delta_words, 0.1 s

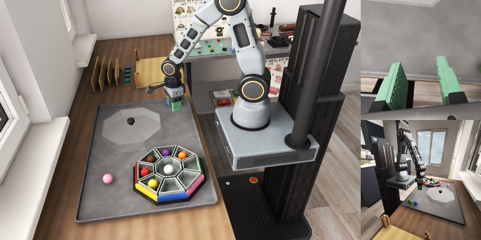R -57 663 1002, -1 100 -1, -39 1 92, 40. Base. Camera 753, -3 59 80, 100 5 0

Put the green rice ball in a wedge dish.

R right 7 away 58 tipaway 0 B500500500
